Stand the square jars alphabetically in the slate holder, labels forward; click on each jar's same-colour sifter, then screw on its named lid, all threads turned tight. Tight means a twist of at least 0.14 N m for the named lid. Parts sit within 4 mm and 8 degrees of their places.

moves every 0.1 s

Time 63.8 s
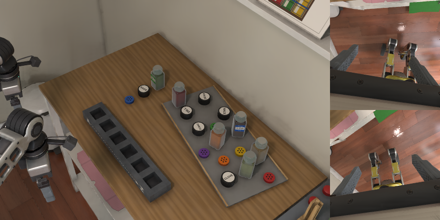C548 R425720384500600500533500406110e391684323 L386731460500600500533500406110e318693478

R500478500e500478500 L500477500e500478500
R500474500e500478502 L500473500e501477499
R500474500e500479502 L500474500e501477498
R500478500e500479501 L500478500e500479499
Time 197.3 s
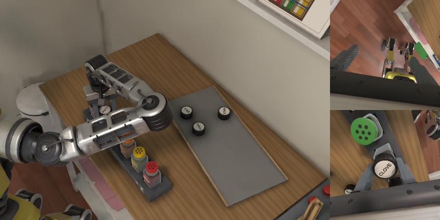C548 R447765481500600500407500463048e494702426 L335707518500600500595500469110e279668475

R500500500500501500495
hold
R500500500500508500500
R500501500500521500500
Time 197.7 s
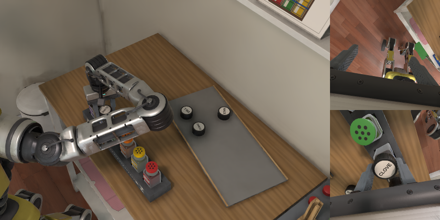C548 R447765480500600500406500467047e494702426 L335707518500600500595500469110e279668475

R500501500500534500500
R500501500500544500500
R500501500500550500500e499495499
R500501500500552500500
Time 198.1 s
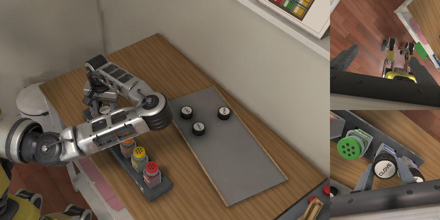C548 R447765480500600500404500527047e493701426 L335707518500600500595500469110e279668475

R500501500500552500500
R500501500500552500500
R500501500500552500500e498494500
R500501500500552500500
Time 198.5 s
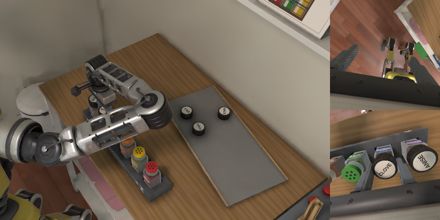C548 R447765480500600500449500586047e493699426 L335707518500600500595500469110e279668475

R500501500500552500500
R500501500500552500500e498494499
R500501500500552500500
R500501500500552500500
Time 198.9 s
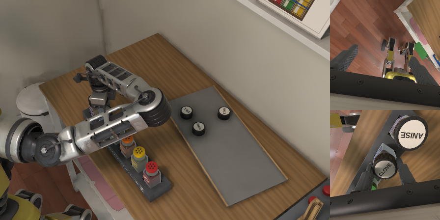C548 R447765480500600500522500597047e492697425 L335707518500600500595500469110e279668475

R500501501500541500500
R500501501500521500500
hold
hold
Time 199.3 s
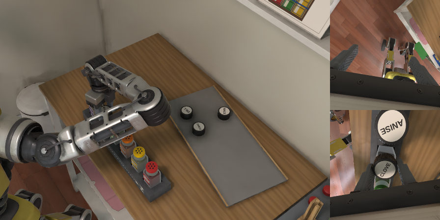C548 R447765480500600500555500584047e492696426 L335707518500600500595500469110e279668475

R501500501500502500510
hold
hold
hold
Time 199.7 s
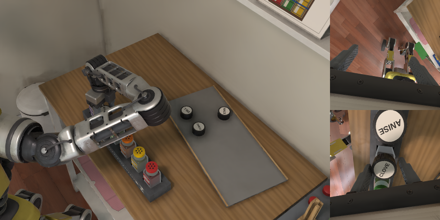C548 R448765481500600500556500583057e492696426 L335707518500600500595500469110e279668475

R500499499
R500489500
R503478501500498500500
R516473504501491500500e500495488
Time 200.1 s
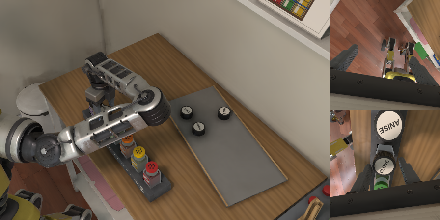C548 R448761481500600500556500583057e492695424 L335707518500600500595500469110e279668475

R531476508500482500500
R544491511500470500500
R551507514500460500500
R552515514500455499500
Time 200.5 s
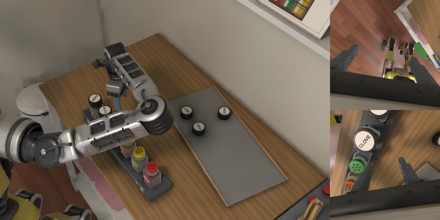C548 R462755484499600500526500597057e494699419 L335707518500600500595500469110e279668475

R549516513500453499507
R546516512500452499500
R545516512500452499500
R545516512501453499500
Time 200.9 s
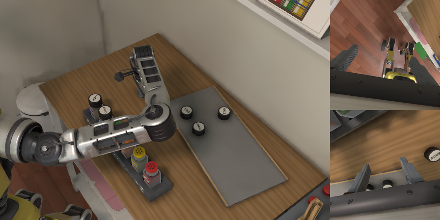C548 R485763491500600500451500587064e496706419 L335707518500600500595500469110e279668475

R546516512501453500500
R549517513501453500500
R550517514501453499500
R548518514500459499500
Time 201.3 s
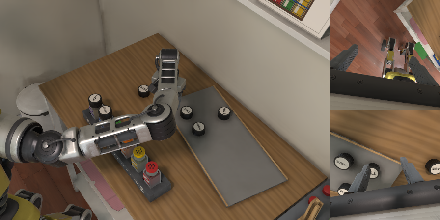C548 R505770496499600500407499536064e496710424 L335707518500600500595500469110e279668475

R543518513500467499500
R533518510501478499500
R522516506501488499500
R510509504501495499500
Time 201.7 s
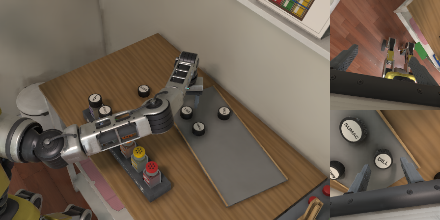C548 R520777500499600500400499503064e495713433 L335707518500600500595500469110e279668475

R503503502
hold
hold
R499509500
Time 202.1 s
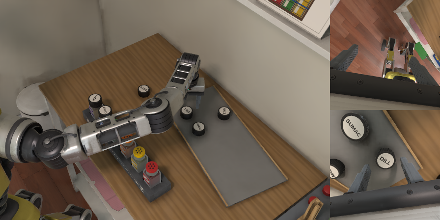C548 R521778500500600500400500501064e494714433 L335707518500600500595500469110e279668475

R499517500
R499521500
R500519501
R500513501
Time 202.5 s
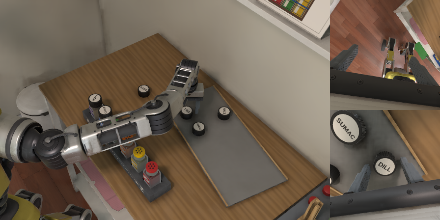C548 R520785500500600500400500501064e495717434 L335707518500600500595500469110e279668475

R500507500500499500460
R500502500500499500460
R500501500500500500460
R500500500500500500490
